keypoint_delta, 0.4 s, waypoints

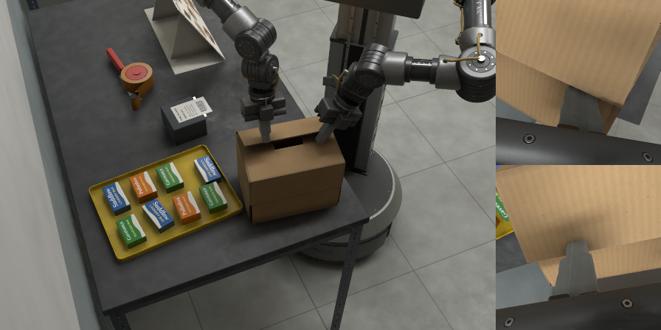R 25 1162 1069, 6 97 -24, 97 0 25, 0. L 176 1189 1088, -41 90 -11, 88 43 23, 0. Base. Camera 1397, -1 77 64, 100 2 0

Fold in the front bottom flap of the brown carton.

R502529492497502509497502509 L498501500502501501502501501 B500500500
